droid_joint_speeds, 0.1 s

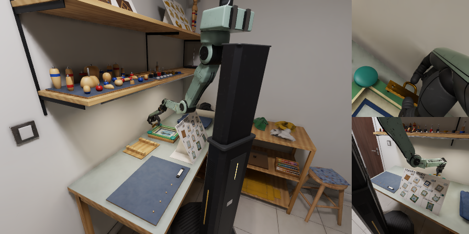R joints 4 25 60 27 -57 -47, 707 48 81, -1 0 -100, 83 56 -1, 20, tips 21 29 130, 23 81 132, 8 55 76, -13 52 67. Torso joints 820. Base. Camera -575 669 741, 77 -52 -38, -55 -83 3

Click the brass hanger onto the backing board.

[0.01, 0.04, -0.19, 0.05, 0.18, -0.04, 0.96, 0.000, 0.000, 0.000, 0.000, 0.000, 0.000, 0.000, 0.000, 0.000, 0.000, 0.000, 0.000, 0.000, 0.000, 0.000, 0.00]
